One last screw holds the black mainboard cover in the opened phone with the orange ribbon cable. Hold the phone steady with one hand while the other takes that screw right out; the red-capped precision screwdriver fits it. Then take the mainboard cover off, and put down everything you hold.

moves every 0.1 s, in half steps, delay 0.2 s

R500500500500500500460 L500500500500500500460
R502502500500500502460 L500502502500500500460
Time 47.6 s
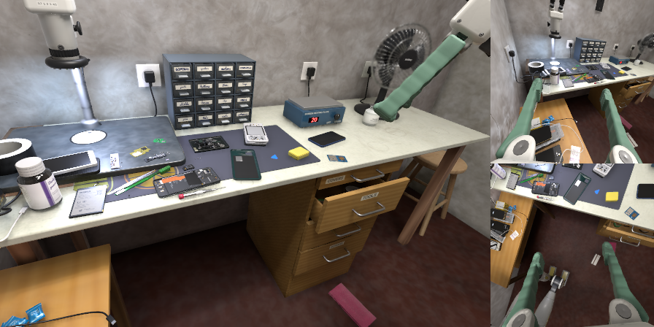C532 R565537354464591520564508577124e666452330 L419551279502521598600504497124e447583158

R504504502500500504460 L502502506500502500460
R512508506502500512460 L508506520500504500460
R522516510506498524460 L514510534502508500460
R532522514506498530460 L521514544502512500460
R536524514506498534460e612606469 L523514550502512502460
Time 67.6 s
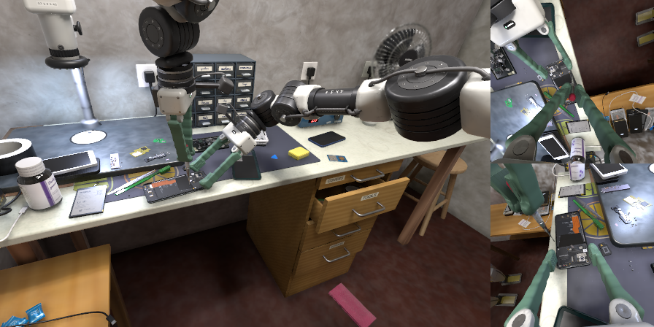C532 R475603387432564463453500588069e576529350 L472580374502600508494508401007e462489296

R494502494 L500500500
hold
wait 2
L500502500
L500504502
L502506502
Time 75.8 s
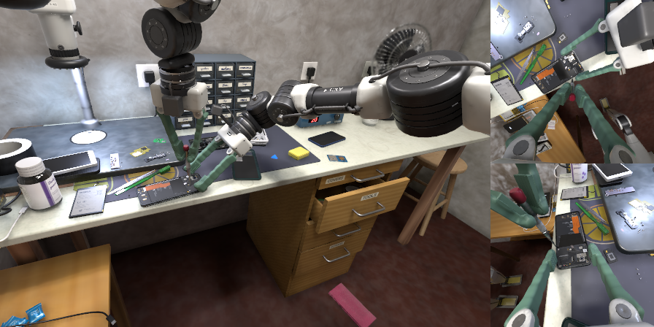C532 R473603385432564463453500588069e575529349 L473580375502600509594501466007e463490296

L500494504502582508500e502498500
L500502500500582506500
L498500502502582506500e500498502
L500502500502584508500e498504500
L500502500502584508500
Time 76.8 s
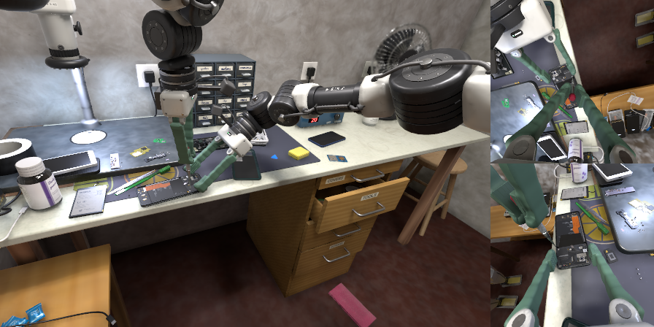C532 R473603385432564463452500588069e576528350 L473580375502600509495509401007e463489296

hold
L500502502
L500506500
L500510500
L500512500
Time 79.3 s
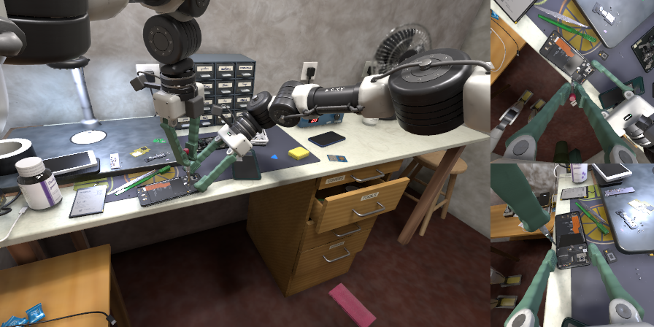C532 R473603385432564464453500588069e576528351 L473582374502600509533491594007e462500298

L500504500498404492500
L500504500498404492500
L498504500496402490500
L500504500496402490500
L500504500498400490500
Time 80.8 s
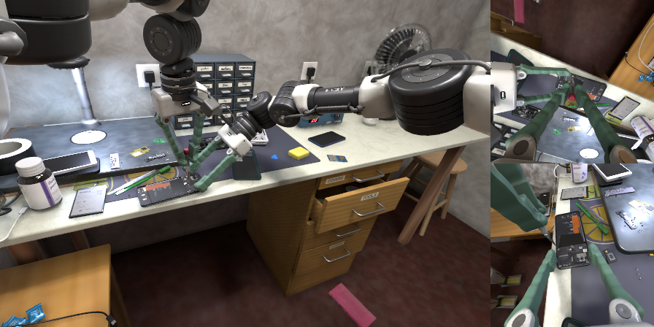C532 R473603385432564464452500588069e576528350 L473582374502600509430507429007e463500298

L500494500498480498500
L500490500500502500500e496480496
L498490502500520502500e494472494
Re498500498 L498496500500544504500e496468494
L500498500502576506500
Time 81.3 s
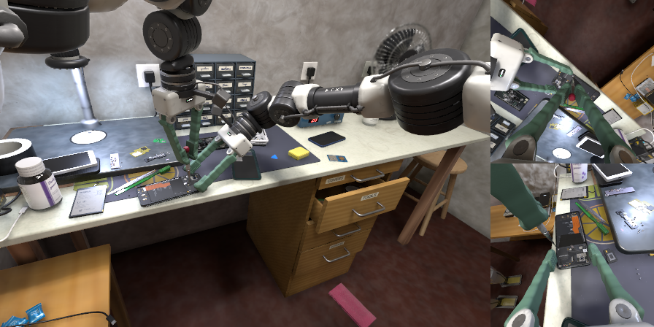C532 R473603385432564464453500588069e577528352 L473580375502600509439508421007e463496297

L498496502502592506500
L500508498500590508500
L500500502502586508500
L500500500502584508500
L498500500502582506500e498496496
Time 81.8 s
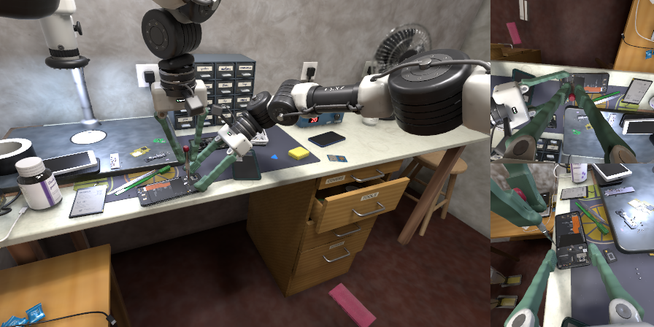C532 R473603385432564463453500588069e576529350 L473580374502600508401503485007e463491296

L498500500502582506500
L500502500502582506500e498502498
Re502500502 L500500502502582508500
L498502502502582508500e500500502
L500502500502584508500e498502498
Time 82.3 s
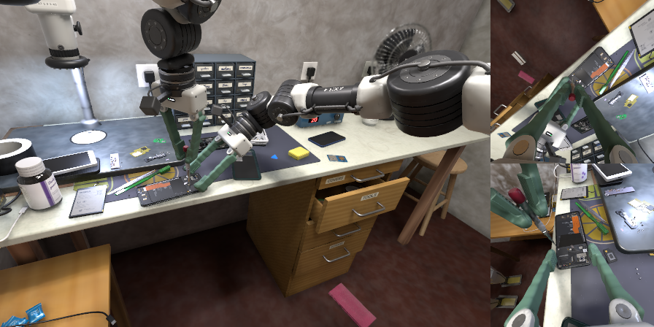C532 R473603385432564463453500588069e575529350 L473580374502600509414498552007e463490296

L500496502502582508500e500498500
L500502500500582508500e506504504
Re502500502 L500502500500584508500
L500500500502584506500e496500498
Re496500494 L498498502502582506500
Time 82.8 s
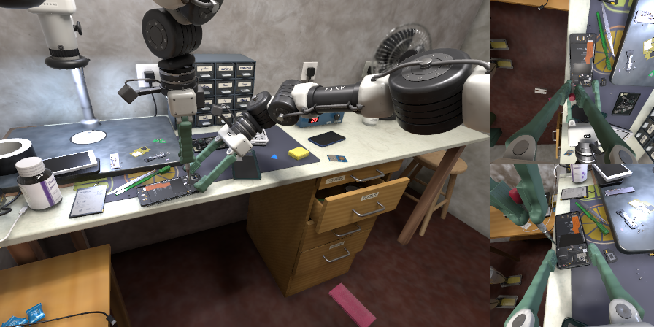C532 R473603385432564463453500588069e576528351 L473581374502600508483492598007e463490296

L498504498502582506500e496506498
Re502498504 L500500502502582508500e498504500
L498498502502582508500
L500504500500584508500e504502502
Re500500498 L500498502502584506500e500500500
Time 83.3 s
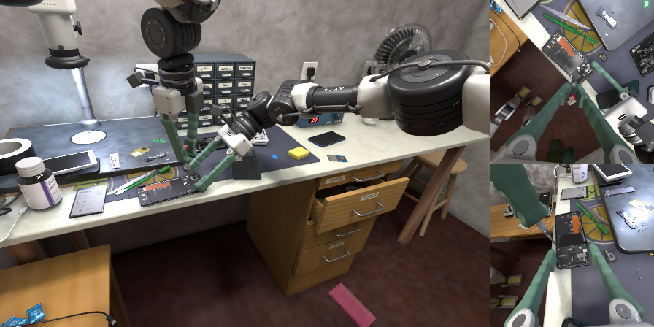C532 R473603385432564463453500588069e575529350 L473580374502600508550492586007e463490296

L502502500502582506500e496506500
L498498502502582506500
L500506498502582508500e498504500
Re500498502 L500498502502584508500
L498500502502584508500e500502500
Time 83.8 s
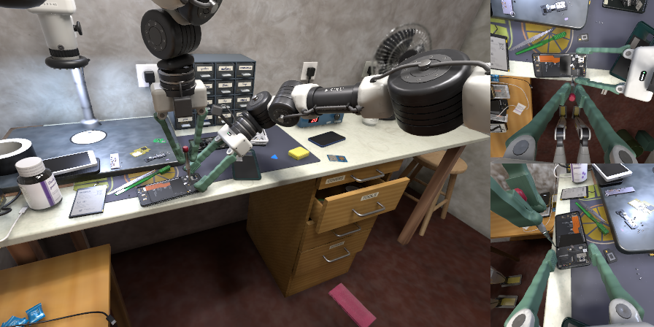C532 R473603385432564463452500588069e575529349 L473580374502600509598496520007e463490296

L500504500500582508500e502506502
Re502498500 L498496502502582506500e500498500
L500502500500584506500
L498498502502582506500e502498498
L502504500502582508500e498508502
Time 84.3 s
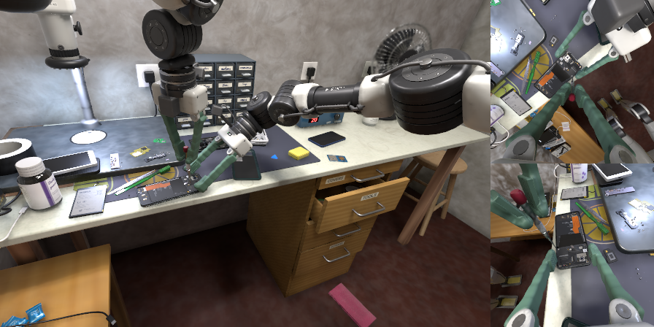C532 R473603385432564463452500588069e576528350 L473580375502600508584503445007e464489296

L500502500502582508500e496504500
L498500500502584506500
L498500500502584506500e498498498
Re498500500 L500500502502578506500e502504502
L500502502500554506500
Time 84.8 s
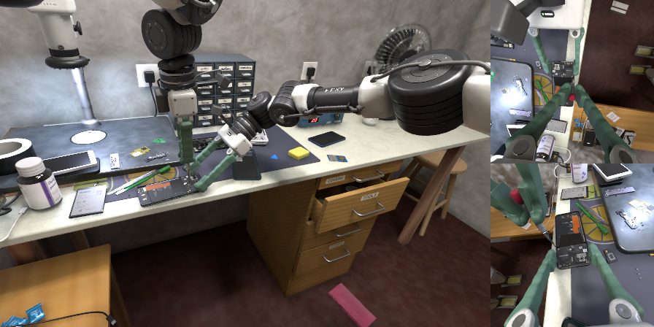C532 R473603385432564463452500588069e575529349 L473580374502600509521508403007e463490296

L502506498498528504500
hold
L498502500500502500500
hold
L500500500
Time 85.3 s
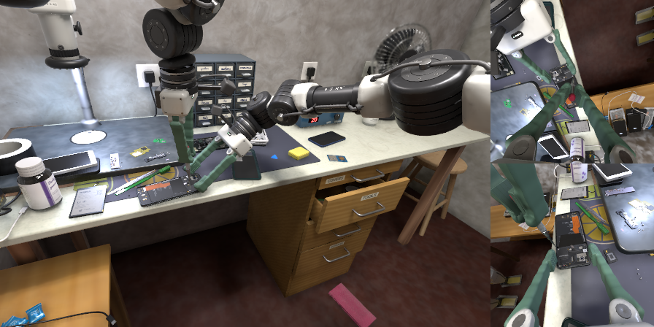C532 R473603385432564463452500588069e576529350 L473580374502600508495508400007e464490296

hold
hold
L500504502
L500508502e500514504
L500510502
L498512502
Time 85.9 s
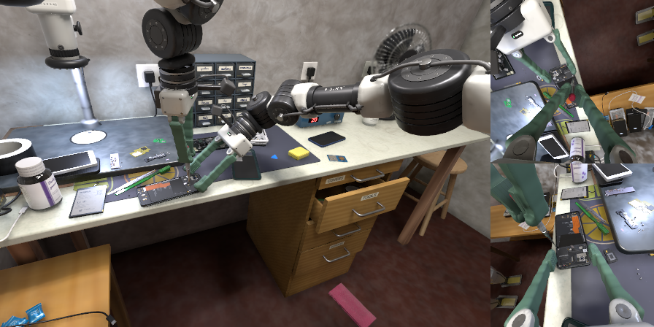C532 R473603385432564463453500588069e576529350 L473581374502600508495508400007e463491296

L498508502500498500500
L500506500500490498500
L500506500500460496500
L498506500498426494500
L498506500498404490500
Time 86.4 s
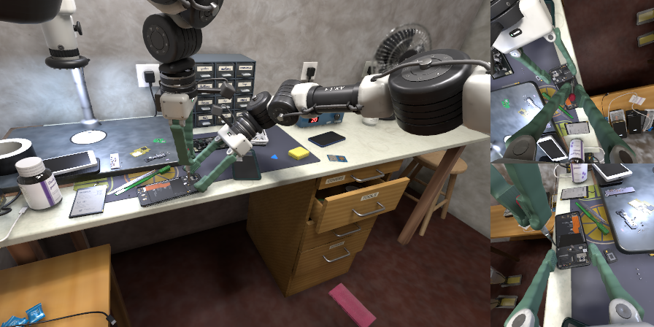C532 R473603385432564464453500588069e576529351 L473582375502600509502509400007e463493297

L498506500498394490500
L498506500498392490500
L500506500496392490500
L500506498496396490500
L500506498498402492500
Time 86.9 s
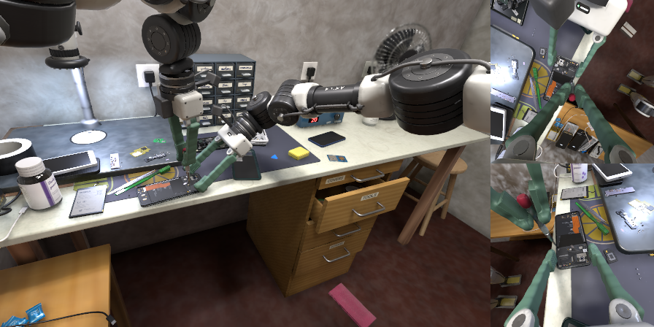C532 R473603385432564464453500588069e576528351 L472582374502600509580504440007e463498298

L500506498498406492500
L500506498498406490500
L500506500498404490500
L500504500496404490500
L500504500496406492500
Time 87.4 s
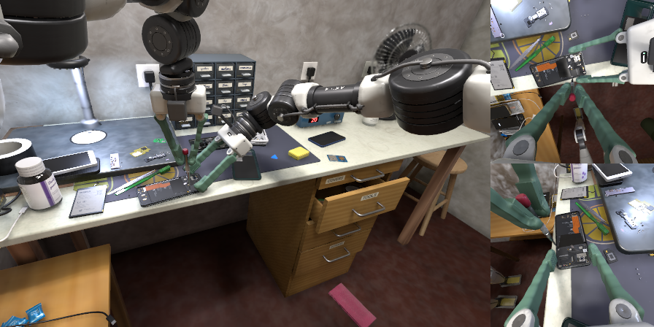C532 R473603385432564464452500588069e576528351 L473582374502600509599497516007e462500297

L502506500498406492500
L502506500498404492500
L500504500498404490500
L500504500498406490500
L500506500496404490500
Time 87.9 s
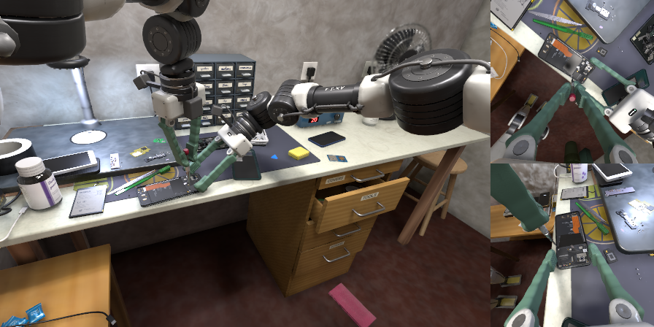C532 R473603385432564464452500588069e576528351 L473582374502600509543491590007e462500297

L500506500496402490500
L502504500496402492500
L500506500496402492500
L500506500498400490500
L500506500498400490500
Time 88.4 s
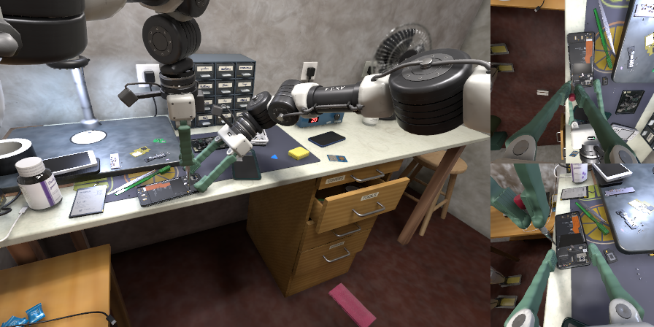C532 R473603385432564464452500588069e576528351 L473582374502600509456493590007e463499298

L500504500496402490500
L500504502496402490500
L500506502496400492500
L500506500498400492500
L500504500498400490500
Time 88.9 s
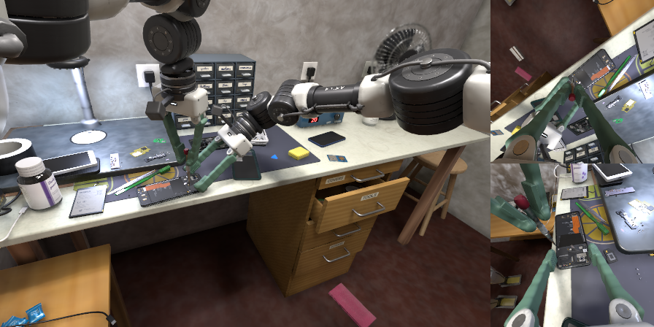C532 R473603385432564464452500588069e576528351 L473582374502600509402500520007e463499298

L498504502498400490500
L500506502496402490500
L500504502498410492500
L500504500498430494500
L498502500498454496500
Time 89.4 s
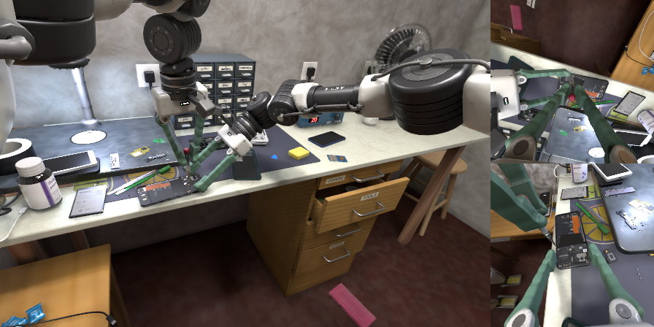C532 R473603385432564464452500588069e576528351 L473582375502600509419506442007e464500298

L500496500
L500490502500500500500e500482494
L500490502502520500500e492472496
Re500500498 L500494500502542502500e492468492
L500498500502572506500
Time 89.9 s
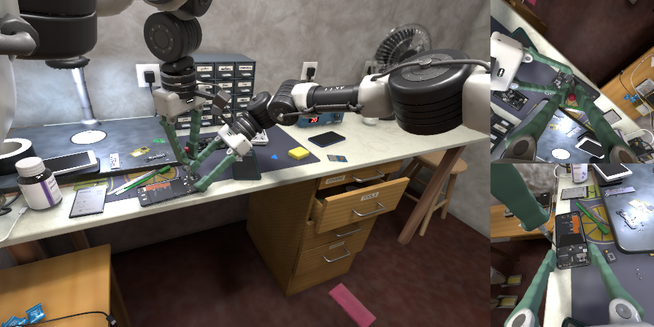C532 R473603385432564463452500588069e576529350 L473581375502600508442508419007e464496297

L500502500502592508500
L500500500502594508500
L500500498502588508500
L500500500502586508500
L500502500502586508500e502496498
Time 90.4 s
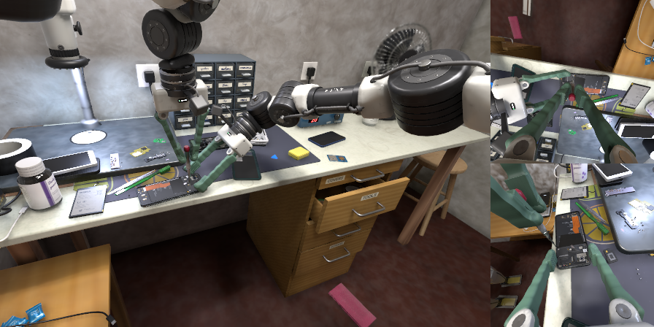C532 R473603385432564463452500588069e576529350 L473580374502600509403504478007e463491296

Re502498500 L500500500500584508500
L498500500500584508500
L500504498500584508500e498498500
Re500498500 L500494502504582506500
L500504498502582506500e494498498
